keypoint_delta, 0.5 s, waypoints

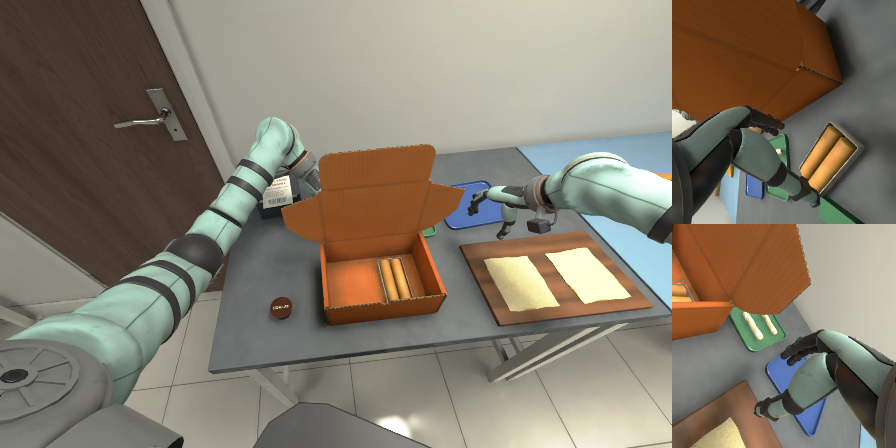R 297 444 378, -2 100 1, -45 -2 89, 62, tips 13 2 105, 17 76 105, 3 76 105. L -29 473 466, 28 93 25, -67 0 74, 81, tips 13 9 104, 18 -88 105, 4 -88 105. Base. Head 20 42. Camera 1362, -3 76 65, 100 5 0

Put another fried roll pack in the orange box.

R500500499501500496497500504t500500500i500500500m500500500 L510530505506500493494500507t500492501i500505501m500505500 B501499500 E500500
